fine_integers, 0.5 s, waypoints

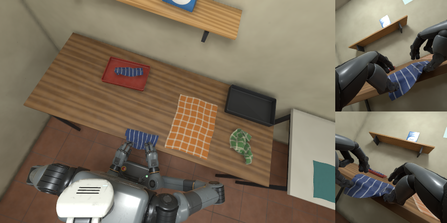R 328 -55 38, 62 48 -62, 65 14 75, 40, tips 17 18 124, 26 75 125, 6 75 124, -13 40 66. L 297 49 33, 78 -19 -60, -63 -15 -77, 40, tips 17 -18 123, 26 -75 125, 6 -75 125, -13 -40 67. Base. Camera 201 -104 1146, 35 0 -94, 30 -95 11
32843,-5486,3750,14855,21571,12024,4007,1677,1829,12387,2609,7494,12472,560,7478,12442,-1312,4035,6639,29702,4867,3312,-17949,16999,-10752,3983,1675,-1846,12348,2607,-7480,12481,560,-7479,12450,-1309,-4008,6656,0,0,0

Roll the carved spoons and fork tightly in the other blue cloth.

32250,-5337,3947,14919,21517,11880,4928,1677,1129,12387,2709,8195,12472,560,8178,12442,-1337,4046,6597,29889,4952,3912,-18181,17314,-10528,4924,1675,-1146,12348,2707,-8180,12481,560,-8179,12450,-1348,-4021,6589,20,1,2
